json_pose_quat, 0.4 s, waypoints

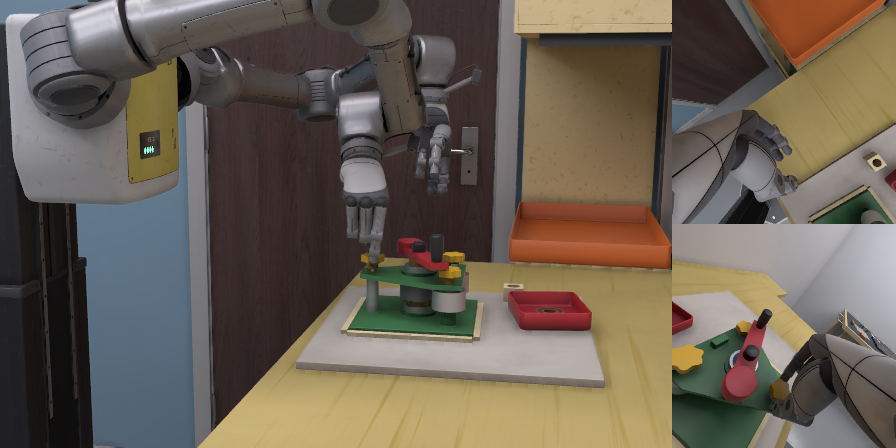R 477 -14 112, 0 -2 -100, 17 -98 2, 15, tips 15 28 134, 17 70 135, 7 48 68, -12 46 60. L 547 290 188, 0 -71 -71, 0 -71 71, 30, tips 15 -27 135, 26 -74 136, 7 -74 135, -11 -43 71. Base. Camera 675 -1395 411, -18 97 -18, 98 18 0
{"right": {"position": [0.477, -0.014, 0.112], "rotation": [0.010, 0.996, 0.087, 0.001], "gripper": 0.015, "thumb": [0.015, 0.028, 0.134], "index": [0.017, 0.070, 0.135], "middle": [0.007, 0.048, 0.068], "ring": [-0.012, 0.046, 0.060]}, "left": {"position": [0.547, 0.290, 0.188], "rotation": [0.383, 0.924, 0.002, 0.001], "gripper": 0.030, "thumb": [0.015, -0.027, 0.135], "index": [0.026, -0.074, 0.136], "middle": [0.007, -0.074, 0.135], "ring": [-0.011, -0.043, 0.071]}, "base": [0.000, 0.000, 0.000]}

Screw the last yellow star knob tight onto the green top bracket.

{"right": {"position": [0.475, -0.016, 0.112], "rotation": [0.007, 0.931, -0.365, -0.004], "gripper": 0.000, "thumb": [0.015, 0.045, 0.129], "index": [0.019, 0.054, 0.130]}, "left": {"thumb": [0.015, -0.028, 0.135], "ring": [-0.011, -0.044, 0.070]}}
